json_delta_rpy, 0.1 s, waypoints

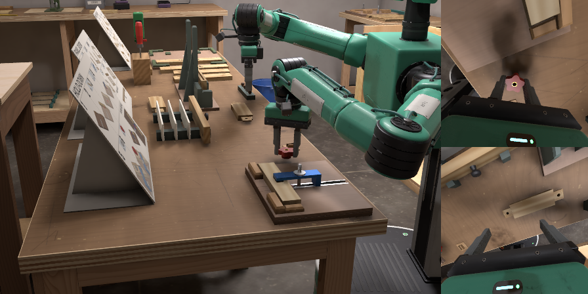R 534 -75 126, 0 0 -100, 0 -100 0, 110. L 442 276 29, 0 -1 -100, 94 -33 0, 38. Base. Camera 578 1480 503, 3 -93 -36, -100 -3 -1

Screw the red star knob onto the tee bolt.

{"right": {"position": {"x": -0.3, "y": -0.2, "z": -0.7}, "rotation": {"roll": -0.2, "pitch": 0.1, "yaw": 0.0}}, "left": {"position": {"x": -0.1, "y": 9.5, "z": 39.0}, "rotation": {"roll": -0.1, "pitch": 0.3, "yaw": 0.1}, "grip": 0.27}, "base": {"forward": -0.3, "left": -0.4, "turn_left": 0.0}}
